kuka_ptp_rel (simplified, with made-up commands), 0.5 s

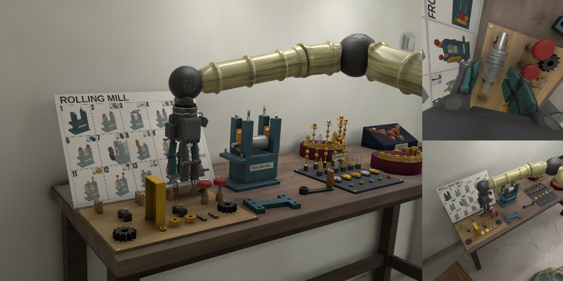R joints 106 40 67 85 104 79 -15, 856 -246 71, 1 0 -100, -84 55 0, 54. Torso joints 541. Base. Camera 369 740 400, 37 -90 -22, -92 -39 4

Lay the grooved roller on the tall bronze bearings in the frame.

PTP_REL {A1 -1.38, A2 -0.04, A3 -0.72, A4 0.18, A5 -0.88, A6 -1.79, A7 0.25}
GRIP(53.7)
